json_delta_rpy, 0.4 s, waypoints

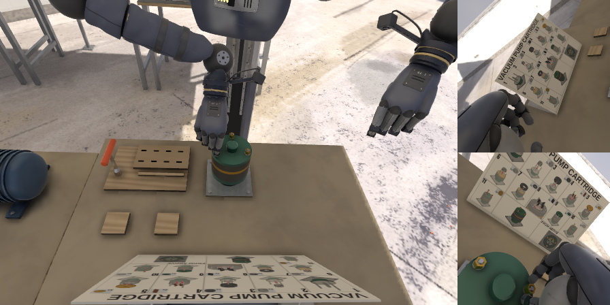R 428 39 996, 2 0 -100, 99 16 2, 8, tips 14 31 125, 16 63 126, 7 44 64, -9 41 57, -22 41 52. L 418 371 1149, 1 -1 -100, -91 42 -1, 15, tips 17 -26 106, 17 -68 108, 7 -44 74, -10 -40 66, -21 -39 59. Base. Camera 865 143 1490, -65 -11 -75, -23 97 6

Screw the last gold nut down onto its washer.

{"right": {"position": {"x": 0.3, "y": -0.8, "z": 1.4}, "rotation": {"roll": 0.6, "pitch": -0.1, "yaw": 47.0}, "thumb": {"thumb_x": 0.1, "thumb_y": -0.6, "thumb_z": 0.0}, "index": {"index_x": -0.5, "index_y": -0.5, "index_z": -0.1}, "middle": {"middle_x": -0.9, "middle_y": -0.5, "middle_z": 8.0}, "ring": {"ring_x": -0.2, "ring_y": -1.2, "ring_z": 6.8}, "little": {"little_x": 1.3, "little_y": -2.6, "little_z": 5.8}}, "left": {"position": {"x": 0.2, "y": -1.1, "z": 0.5}, "rotation": {"roll": 0.2, "pitch": 0.0, "yaw": -0.2}, "grip": 0.16, "thumb": {"thumb_x": -0.1, "thumb_y": 0.6, "thumb_z": 0.7}, "index": {"index_x": 0.0, "index_y": -0.5, "index_z": 0.0}, "middle": {"middle_x": 0.0, "middle_y": -0.1, "middle_z": -0.1}, "ring": {"ring_x": -0.1, "ring_y": 0.7, "ring_z": -0.1}, "little": {"little_x": -0.3, "little_y": -0.3, "little_z": -0.3}}, "base": {"forward": -0.3, "left": 0.0, "turn_left": 0.0}}
